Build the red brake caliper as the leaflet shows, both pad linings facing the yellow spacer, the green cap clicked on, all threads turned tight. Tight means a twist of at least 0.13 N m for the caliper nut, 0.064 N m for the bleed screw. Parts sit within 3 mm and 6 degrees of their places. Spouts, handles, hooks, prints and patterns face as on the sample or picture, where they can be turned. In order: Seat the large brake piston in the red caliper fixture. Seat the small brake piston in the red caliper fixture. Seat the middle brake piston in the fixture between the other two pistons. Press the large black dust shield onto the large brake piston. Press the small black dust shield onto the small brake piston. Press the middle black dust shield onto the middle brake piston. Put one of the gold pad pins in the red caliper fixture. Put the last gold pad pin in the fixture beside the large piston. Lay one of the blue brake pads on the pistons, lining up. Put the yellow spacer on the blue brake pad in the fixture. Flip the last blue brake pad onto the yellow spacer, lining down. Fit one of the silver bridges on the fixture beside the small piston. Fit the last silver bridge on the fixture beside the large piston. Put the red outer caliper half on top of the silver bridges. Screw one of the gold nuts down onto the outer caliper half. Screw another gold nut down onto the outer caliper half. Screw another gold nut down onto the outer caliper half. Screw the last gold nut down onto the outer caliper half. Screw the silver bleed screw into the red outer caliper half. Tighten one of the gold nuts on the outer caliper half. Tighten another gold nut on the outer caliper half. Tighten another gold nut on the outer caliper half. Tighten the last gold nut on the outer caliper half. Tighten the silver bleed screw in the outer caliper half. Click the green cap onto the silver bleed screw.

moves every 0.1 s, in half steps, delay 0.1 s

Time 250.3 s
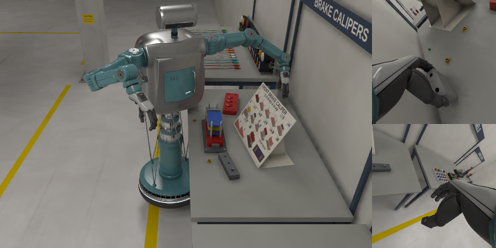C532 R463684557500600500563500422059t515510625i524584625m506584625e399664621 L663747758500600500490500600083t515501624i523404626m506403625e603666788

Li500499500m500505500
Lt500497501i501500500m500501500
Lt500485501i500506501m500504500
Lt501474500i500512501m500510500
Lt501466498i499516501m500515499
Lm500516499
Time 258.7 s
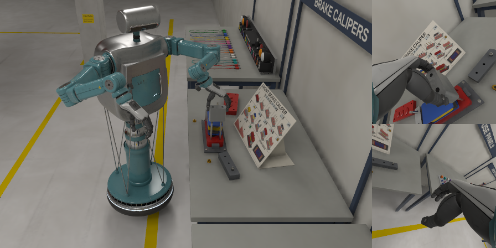C532 R458684542500600500582500443059t515510625i524584625m506584625e379664585 L544704627500600500400500499078t515499625i524406626m506406626e539659697

L499496502
hold
L500502500
L499510502502498501500e498496499
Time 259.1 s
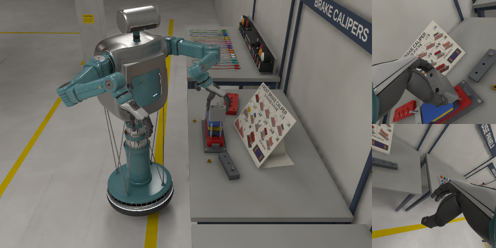C532 R458684542500600500582500443059t515510625i524584625m506584625e379664585 L544705627500600500400500499078t514499624i524406626m506406626e539659697

L499514502e498496499
L500514500e498492499
L500510500
hold
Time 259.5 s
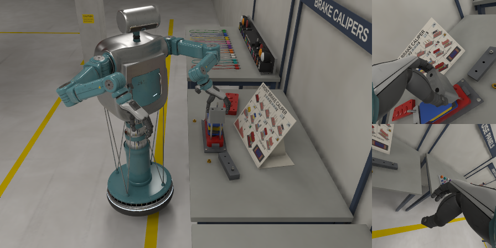C532 R458684542500600500582500443059t515510625i524584625m506584625e379664585 L544708627500600500400500498078t514499624i524406626m506406626e539658697

hold
Lt502470498i499516501m500516499
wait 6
L500512500
L500530500
L500544500
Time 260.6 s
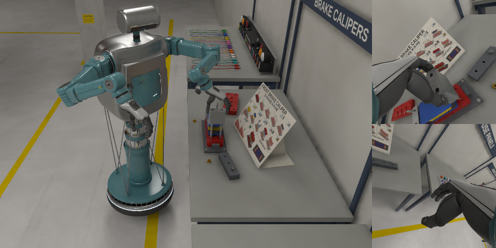C532 R458684542500600500582500443059t515510625i524584625m506584625e379664585 L544710627500600500400500498078t514499624i524406626m507406626e539660697

L499548502
L499548502t503470498
L500546500
L500546500e496520495
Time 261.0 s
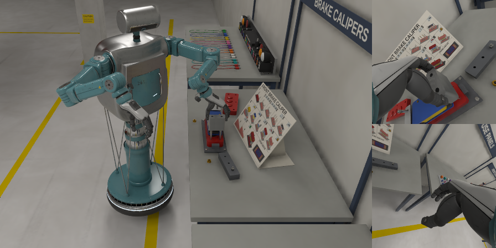C532 R458684542500600500582500443059t515510625i524584625m506584625e379664585 L544721627500600500400500498078t515499625i524406626m507406626e539666697

L500546500e497520498
L500546500e497522498
L500544500e495522497
L500532500
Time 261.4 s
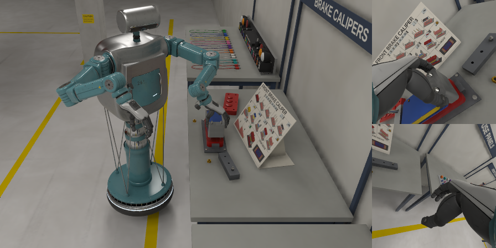C532 R458684542500600500582500443059t515510625i524584625m506584625e379664585 L544731627500600501400500498078t516499624i524406626m506406626e538671696

L500520500
L499510502
hold
hold
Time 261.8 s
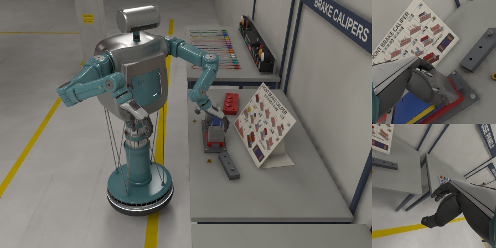C532 R458684542500600500582500443059t515510625i524584625m506584625e379664585 L544736627500600500400500498078t516499624i524406626m507406626e538673696

L500500500t500484501i499508501m500508500
Lt499500500i500501500m500501500
Lt500501500i500499500m500499500
L499496502t500501500i500498500m500498500
L501478506t500501500i500498500m500498500
L504458515t500502500i500497500m500497500
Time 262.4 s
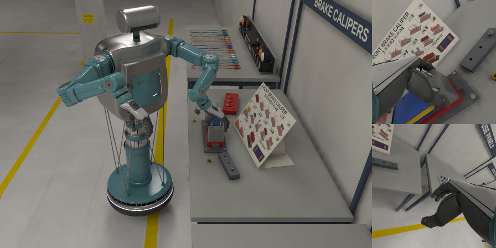C532 R458684542500600500582500443059t515510625i524584625m506584625e379664585 L544734628500600500400500498083t516502624i524404626m507404626e538672697

L512444538t500509499i500492499m500492500
L521440567500502500500t500511498i500492499m500490500
L527442586t500508499i500494499e551460580
L529448594502504501500
